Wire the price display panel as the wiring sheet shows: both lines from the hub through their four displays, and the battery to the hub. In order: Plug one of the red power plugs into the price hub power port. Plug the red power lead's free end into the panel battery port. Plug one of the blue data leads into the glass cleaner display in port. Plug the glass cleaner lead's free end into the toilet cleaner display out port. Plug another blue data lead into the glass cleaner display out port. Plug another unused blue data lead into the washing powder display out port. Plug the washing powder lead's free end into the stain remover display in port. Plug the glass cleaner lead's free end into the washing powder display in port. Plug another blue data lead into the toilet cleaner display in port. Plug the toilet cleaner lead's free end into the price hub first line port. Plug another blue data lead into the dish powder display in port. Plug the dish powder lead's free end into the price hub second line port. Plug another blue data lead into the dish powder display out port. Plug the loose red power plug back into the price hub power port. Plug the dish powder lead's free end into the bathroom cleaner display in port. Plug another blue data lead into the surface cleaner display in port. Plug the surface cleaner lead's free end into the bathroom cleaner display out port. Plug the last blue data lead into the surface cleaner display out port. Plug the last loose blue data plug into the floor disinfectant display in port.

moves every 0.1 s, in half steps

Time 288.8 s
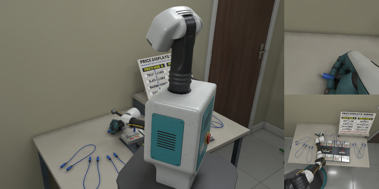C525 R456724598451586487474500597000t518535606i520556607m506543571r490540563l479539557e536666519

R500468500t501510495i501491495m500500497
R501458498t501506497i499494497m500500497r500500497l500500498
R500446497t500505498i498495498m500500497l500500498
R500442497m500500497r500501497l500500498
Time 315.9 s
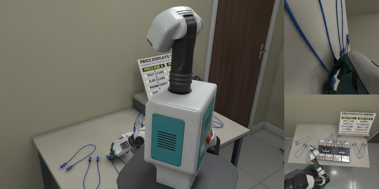C525 R469723541464576553417500444004t517533606i518560608m506543574r490540566l478539559e573672492

hold
Rt500502500i500495500
Rt500500499i500498499
Rt501505497i501495497m500500497r500500498l501500498
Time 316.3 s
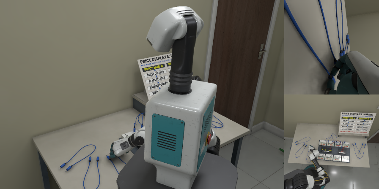C525 R469723541464576553417500444002t517534606i518558608m506544574r490540566l478539559e573672492

Rt501509494i502491494r500500497
Rt501510495m500500497r500500497l501500497
Rt501511495i502489494m500500497r500500497
R500494497m500500497r500500497l500500498
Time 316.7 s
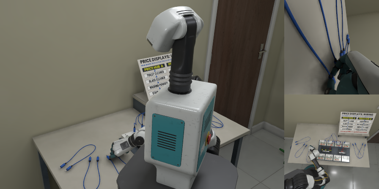C525 R469723541464576553417500444001t518534606i518558607m506544570r490540563l479539556e573672492

R498484499m500500497r500500497l500500498
R497470500t501509496i502491495m500500497r500500497l500501498
R497458500t500506497i501494497m500500497r500501497l500501498
R498448499t500504498i501495498m500500497r500501497l500501498
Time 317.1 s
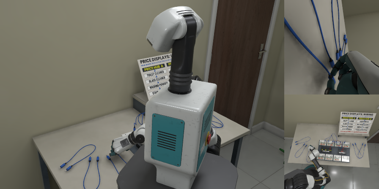C525 R469719541464577553417500444001t518534606i518557608m507544567r490540560l479540554e575671494

R498446499m500500497l500501498
R498464499m500501498r500501498l500501498
Ri501495497
hold
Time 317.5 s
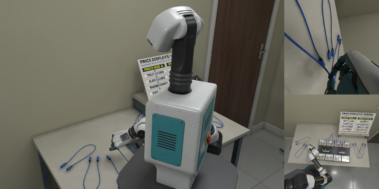C525 R469711541464577553417500444002t518534606i519557608m507544563r490541557l478542551e577669497

Rm500501499r500502499
hold
R498484499500502500500
R500462497497504500500
